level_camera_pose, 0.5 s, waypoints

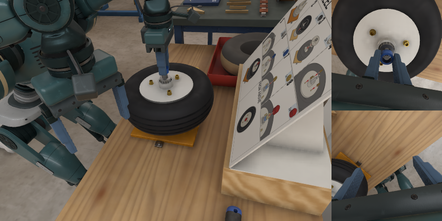R -145 273 287, 1 100 0, -74 1 -68, 97. L -38 330 566, 0 100 0, -22 0 -98, 24. Base. Camera 529, -7 65 76, 100 10 0
R464568322501600500426501432097 L490583392500600500478500402024 B500500500

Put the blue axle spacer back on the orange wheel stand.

L490585392500600500478500402000
